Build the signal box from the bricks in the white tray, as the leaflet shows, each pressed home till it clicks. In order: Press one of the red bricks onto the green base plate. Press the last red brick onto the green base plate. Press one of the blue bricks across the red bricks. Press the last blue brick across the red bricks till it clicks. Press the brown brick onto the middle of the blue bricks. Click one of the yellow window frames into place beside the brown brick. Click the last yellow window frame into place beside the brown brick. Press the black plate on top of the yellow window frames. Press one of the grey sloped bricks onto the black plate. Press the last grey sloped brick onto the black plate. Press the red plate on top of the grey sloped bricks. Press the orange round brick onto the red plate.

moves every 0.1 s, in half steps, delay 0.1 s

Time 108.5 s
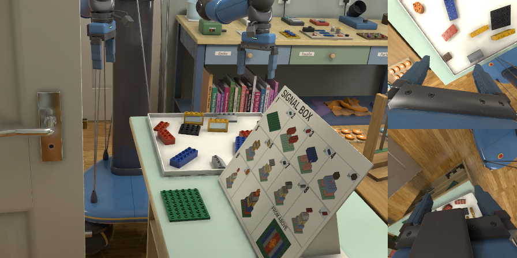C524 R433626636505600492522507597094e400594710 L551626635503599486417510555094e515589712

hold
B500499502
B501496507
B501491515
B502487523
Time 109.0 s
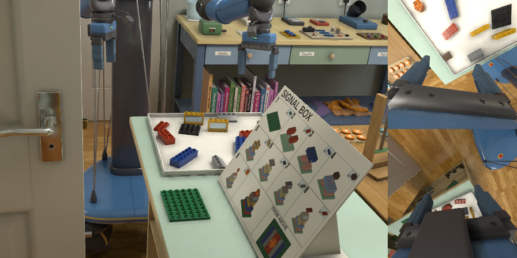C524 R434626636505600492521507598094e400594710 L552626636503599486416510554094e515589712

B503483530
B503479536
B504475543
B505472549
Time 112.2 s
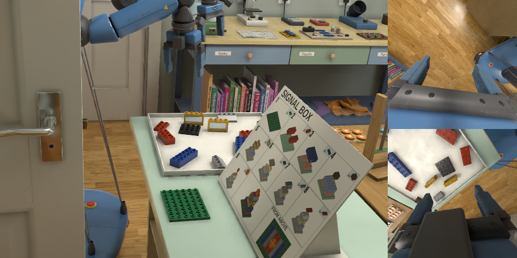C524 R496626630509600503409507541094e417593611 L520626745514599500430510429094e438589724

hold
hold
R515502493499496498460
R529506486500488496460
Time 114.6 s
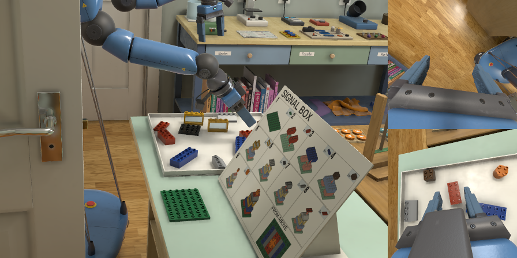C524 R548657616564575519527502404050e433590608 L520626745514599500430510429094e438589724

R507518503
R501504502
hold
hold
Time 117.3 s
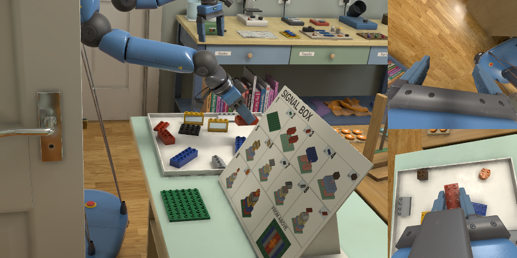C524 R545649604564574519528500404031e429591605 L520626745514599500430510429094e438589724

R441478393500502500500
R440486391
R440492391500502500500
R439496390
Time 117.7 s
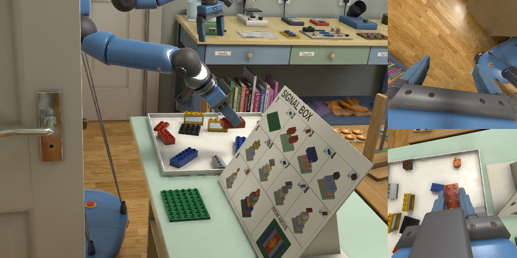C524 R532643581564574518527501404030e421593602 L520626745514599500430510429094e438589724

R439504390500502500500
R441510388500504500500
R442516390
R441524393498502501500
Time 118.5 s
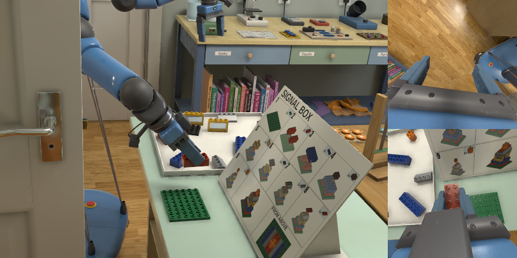C524 R506651533565574517524501403030e422590586 L520626745514599500430510429094e438589724

R481552467
R491536487
R496524498
R498514501
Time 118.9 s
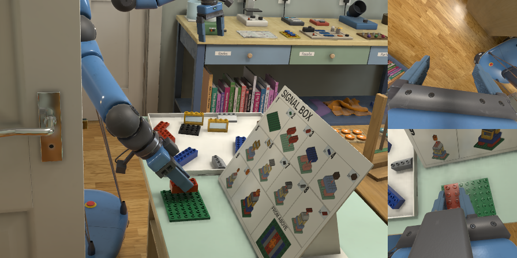C524 R501662524566574516523501403030e425586577 L520626745514599500430510429094e438589724

hold
hold
hold
hold
R501502502
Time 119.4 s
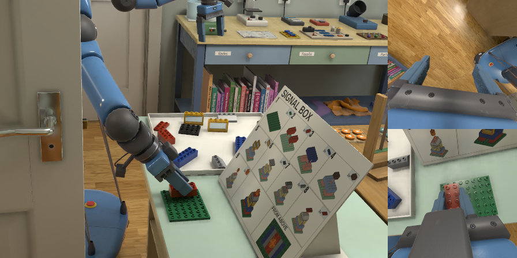C524 R501664524565574516523501403030e425586576 L520626745514599500430510429094e438589724

R499504503
R498504501500502500500
R497506499
R500506500
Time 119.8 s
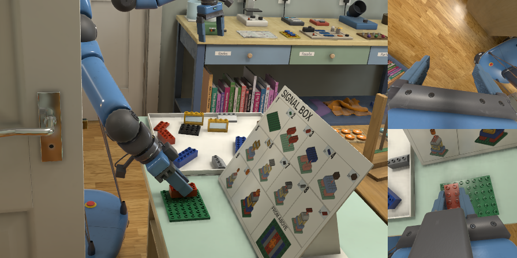C524 R501665524565574515522501402030e425586576 L520626745514599500430510429094e438589724

R500508500
R500510500
R498516501
R499524503499498503500
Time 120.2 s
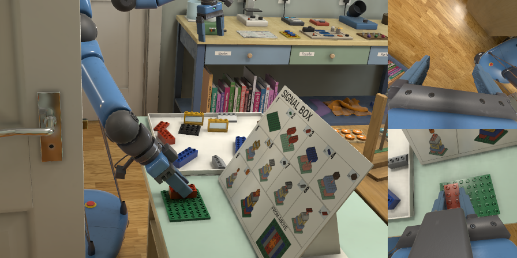C524 R501666524566574515522501402030e426586576 L520626745514599500430510429094e438589724

R499530506
R500538507499498503500
R500536507502500506500
R497538507
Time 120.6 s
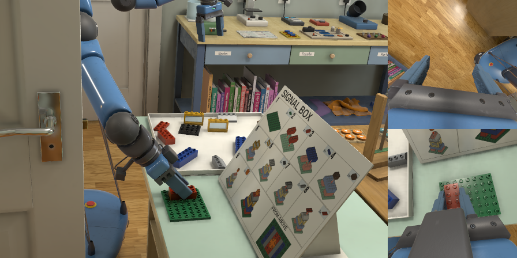C524 R501667524565574515523501403030e427585574 L520626746514599500430510429094e438589724

hold
hold
hold
R500520504502500503500
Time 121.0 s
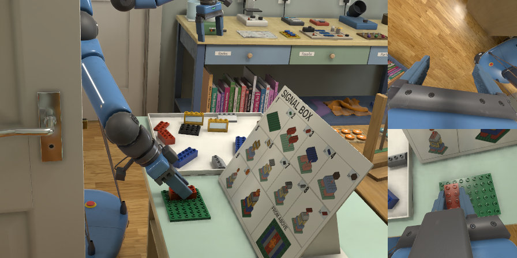C524 R501667524565574515522500403030e427584574 L520626746514599499430510429094e438589724

R500506500501500502511
R500502500500500500500
hold
L498498501
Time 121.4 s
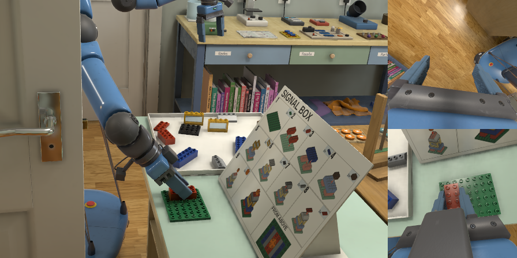C524 R501667524565574515522500402030e426586576 L520626745514599500430510429094e438589724

hold
hold
hold
hold
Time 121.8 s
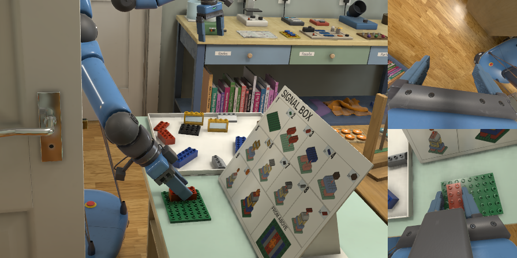C524 R501667524565574515522500403041e426586575 L520626745514599500430510429094e438589724

R500486500
R502470503
R507460515501500502500
R510460534499498503500
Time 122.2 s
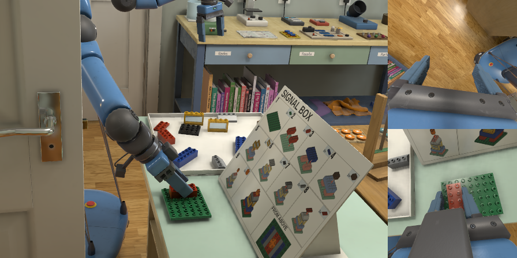C524 R501664524565574515522500403041e425587578 L520626745514599500430510429094e438589724

R521464563499494506500
R529472593498492508540
R529480612498492508540
R521486622496490509540
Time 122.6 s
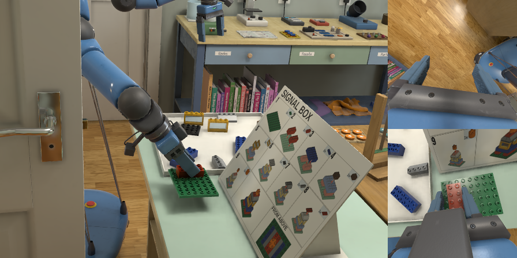C524 R505656538561577517526501403041e421591589 L520626745514599500430510429094e438589724

R504492625496490509540
R490496625496490509533
R472500623498488511500
R458504620498488511500
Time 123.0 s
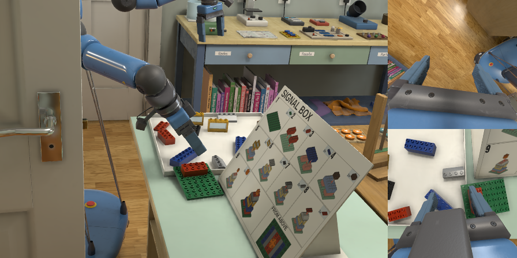C524 R507654566554583518532500405079e413594603 L520626745514599500430510429094e438589724

R443510612496490509500
R435514606496490509500
R433518592498492508500
R440522574499494506500
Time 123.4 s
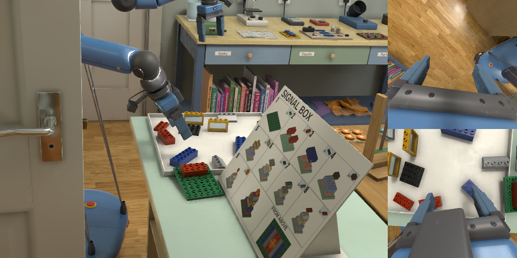C524 R495656591545587519540500408083e396594613 L520626745514599500430510429094e438589724

R460524549499494503500
R480522527499496503500
R493514512
hold
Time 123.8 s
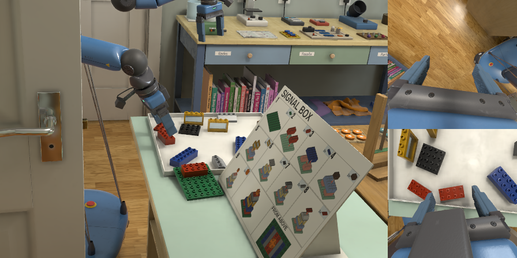C524 R485660603541589519543499410083e386592615 L520626745514599500430510429094e438589724

hold
hold
R501506502
R504514502
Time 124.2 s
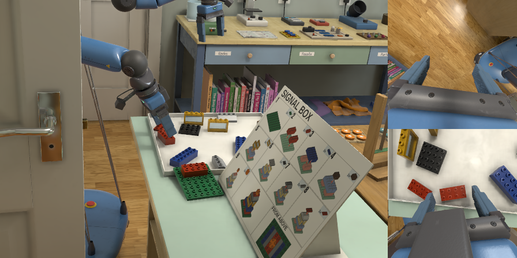C524 R485661603541589520543500410083e386592615 L520626745514599500430510429094e438589724

R507520503
R507524503
R504522502
R501516502500500500460
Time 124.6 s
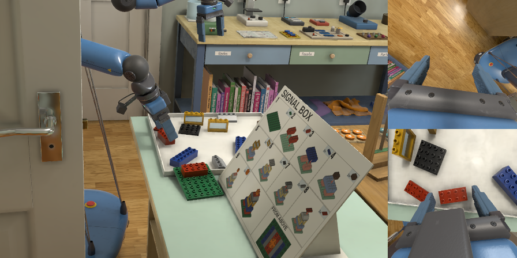C524 R486665604541589520543500410083e388592614 L520626745514599500430510429094e438589724

R501508502500500500460
R501502502500500500460
R500502500
R500500500500500500460
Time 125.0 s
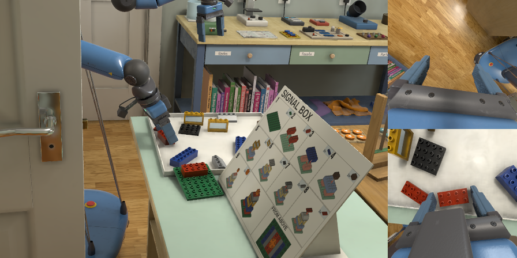C524 R487668604541589520543500410070e389592613 L520626745514599500430510429094e438589724

R499500498500500500490
R500500500500500500490
R500500500500500500490
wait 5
R500484500
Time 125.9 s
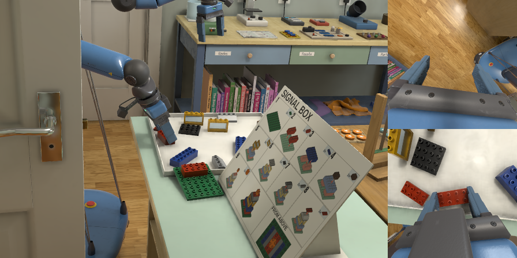C524 R487668604541589520543500410062e389592613 L520626745514599500430510429094e438589724

R501468494500504500500
R505460475500514500500
R509460451500526500500
R514462422500540500500
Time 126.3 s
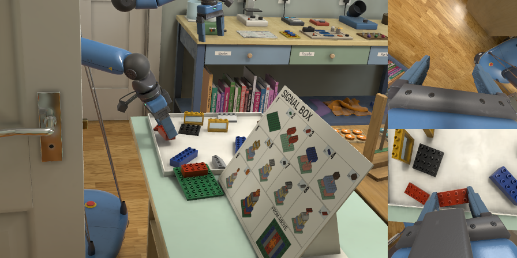C524 R487662602542589518539500408062e388592614 L520626745514599500430510429094e438589724

R520468397500552500500
R523476381500560500500
R523480373498564501500
R523486369498566501500
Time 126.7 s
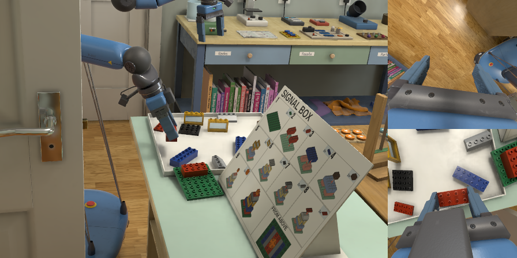C524 R491655581546589502503501400062e393593615 L520626745514599500430510429094e438589724

R521490370498568501500
R520492371498568501500
R520496371500568500500
R519500369500568500500
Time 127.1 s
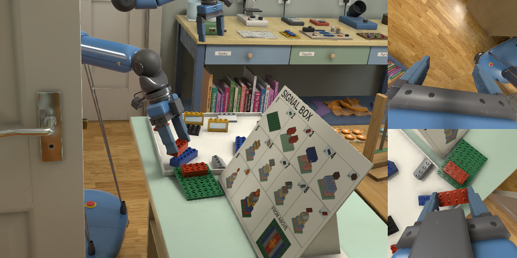C524 R496653552540589479453500412062e406594608 L520626745514599500430510429094e438589724

R519502369498568501500
R518506377498564501500
R516508388498560501500
R512512404498552501500
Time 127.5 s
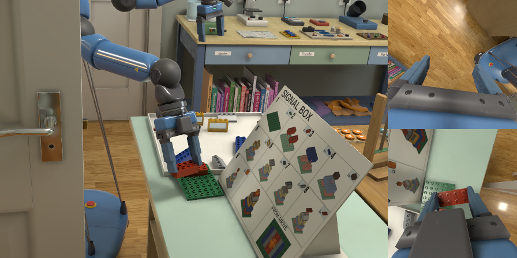C524 R500653524525589462416500446062e423591595 L520626745514599500430510429094e438589724

R509516425500540500500
R506520454500526500500
R503520475498514501500
R501516490498506501500
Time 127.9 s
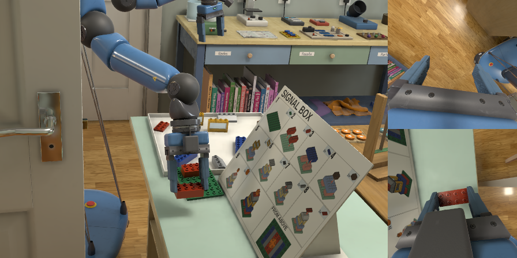C524 R503657507512589456403500475062e437585582 L520626745514599500430510429094e438589724

R502510499
hold
R500500500
hold
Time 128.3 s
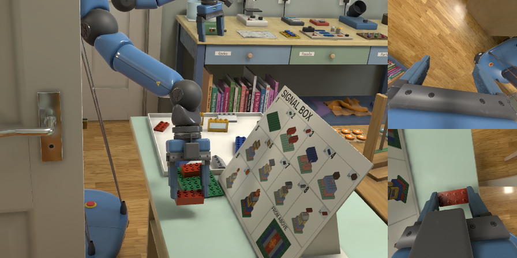C524 R503660505510589456403499477062e439583581 L520626745514599500430510429094e438589724

hold
R504500514503498498500
R512500533506496498500
R520500554510494501500
R527500568513492501500
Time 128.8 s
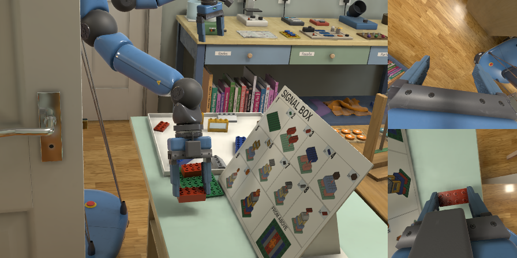C524 R505660510511590459403501475062e438584582 L520626745514599500430510429094e438589724

R529500574514492503500
R526498571514492503500
R521500555512494500500
R514502536507496500500
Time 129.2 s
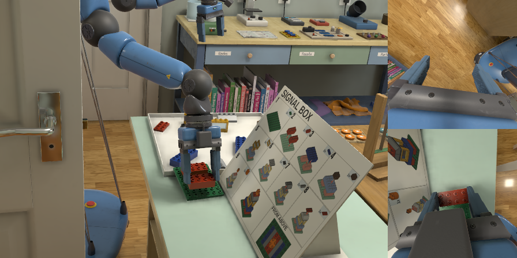C524 R511660526512594468405502470062e439585587 L520626745514599500430510429094e438589724

R506500517
hold
hold
R498510501
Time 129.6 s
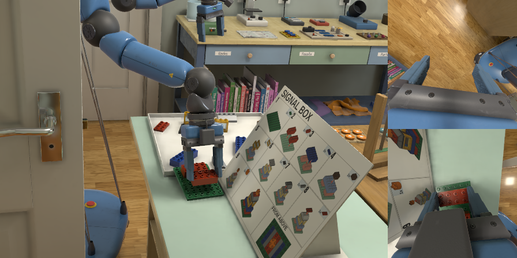C524 R512660529512595471405502468062e439585588 L520626745514599500430510429094e438589724

R498518504500498500500
R498518504
R499514503
R499510503
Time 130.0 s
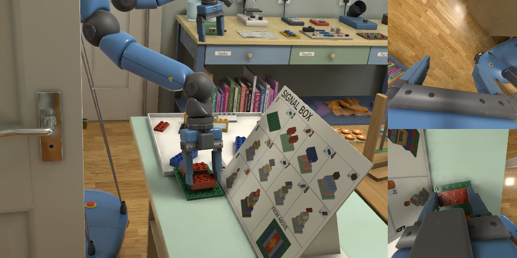C524 R512663530512595471405502468062e439585588 L520626745514599500430510429094e438589724

R499508503
R500506500
R500506500
R498508501
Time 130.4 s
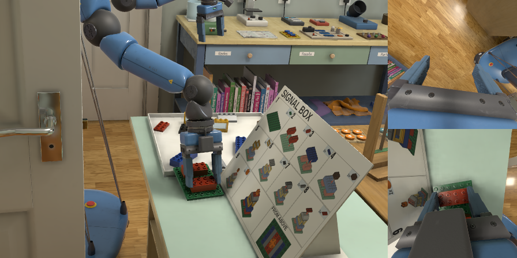C524 R512665530512595471405502468062e440585588 L520626745514599500430510429094e438589724

R497512502
R495520503503500501500
R493526504
R493530504504500502500
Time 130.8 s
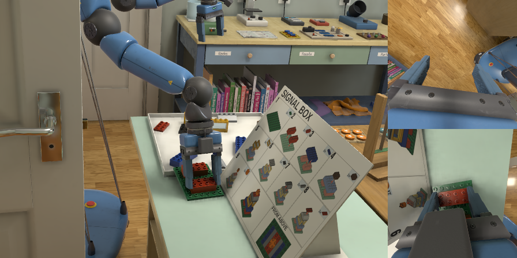C524 R512666530513595471405503468062e440585587 L520626745514599500430510429094e438589724

R492538505505502504500
R492538505
hold
hold
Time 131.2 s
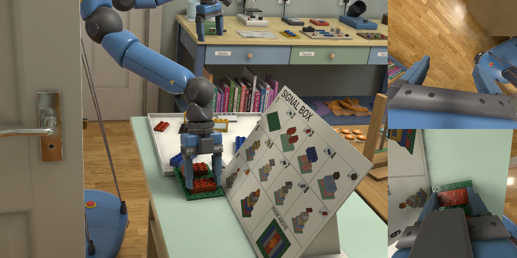C524 R512666530511595471405502468062e442583586 L519626746515599499430510429094e438589724

R495518503502502499500
R496502500501500497500
R495490492499502498500
R492482479496502498500
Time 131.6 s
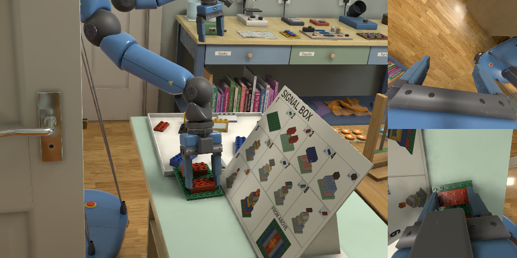C524 R511666530512595471405502468062e440585587 L520626745514599500430510429094e438589724

R484478463494504499500
R477482449490506499500
R476488440487508499500
R476496440487508499500
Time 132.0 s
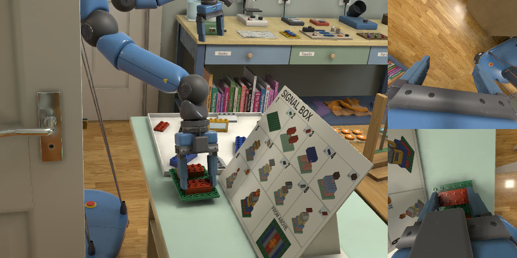C524 R508662521512593465404501471062e438585586 L520626745514599500430510429094e438589724

R478506440490508499500
R479512445490506499500
R485516462492504498500
R490520480
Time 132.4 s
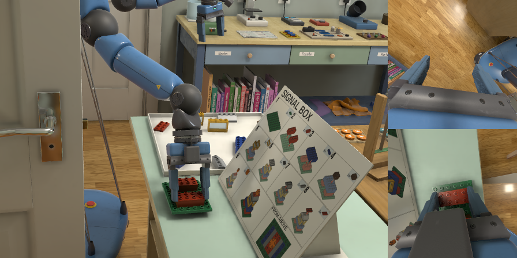C524 R503664508511590457403500476062e439584582 L520626745514599500430510429094e438589724

R497516492498502501500
R499512498
hold
hold
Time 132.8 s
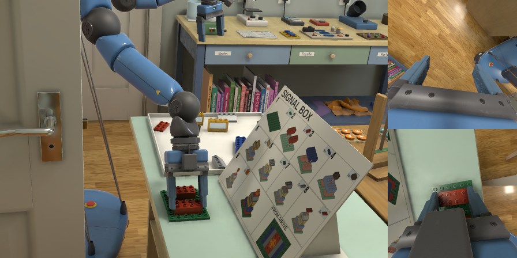C524 R503667506510589455403500477062e441582579 L520626745514599500430510429094e438589724

R498502501
R498502501500500500511
hold
hold
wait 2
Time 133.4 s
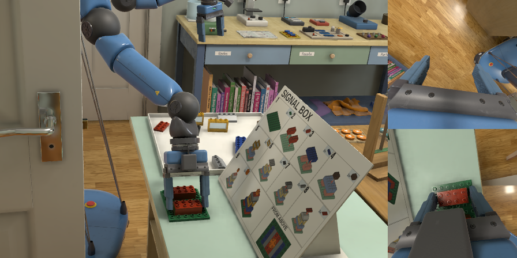C524 R502668507510589455403500478073e440582580 L520626745514599500430510429094e438589724

hold
R500484500
R499468503
R499460513500504500500
R499458529497510499500
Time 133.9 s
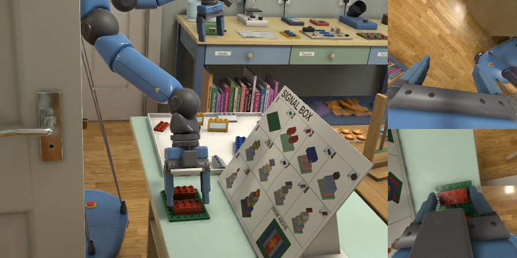C524 R502664507510589455403500478073e439583581 L520626745514599500430510429094e438589724

R499464558496520500500
R500472585494530499477
R500478607493536500500
R497486618491540501500
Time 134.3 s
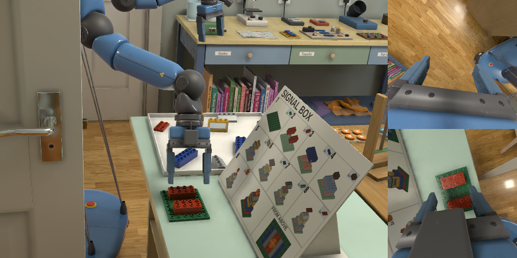C524 R502656519504588452400500492073e434588590 L520626745514599500430510429094e438589724

R498492623489542502500
R496498624492542503500
R495506622492542503500
R494512620490542504500
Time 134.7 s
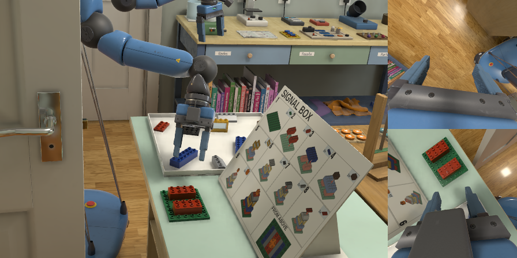C524 R501654546488584447403500523050e433590600 L520626745514599500430510429094e438589724

R493516604493536504500
R495520584495530503500
R494524554497520502500
R496522527501512502500
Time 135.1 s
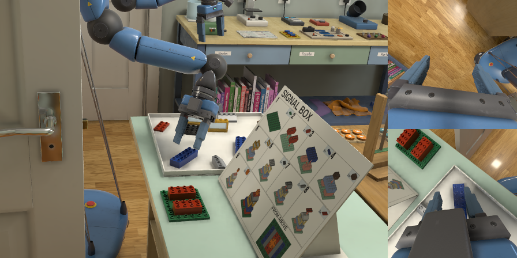C524 R500657569471580448413501549050e440588606 L520626745514599500430510429094e438589724

R496516509
hold
R500500500500500500500
hold
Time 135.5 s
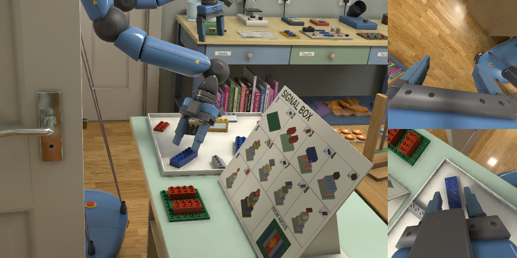C524 R499661572468580450415500553050e443586606 L520626745514599500430510429094e438589724

R500500500
R499508498
R498514497
R497520495
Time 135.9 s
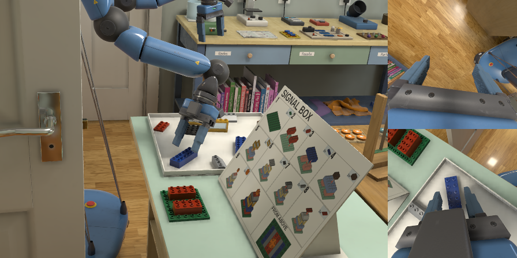C524 R499662572468580449415500553050e443586606 L520626745514599500430510429094e438589724

R496522493
R497520495
R497516495499500498460
R498508497500500500460
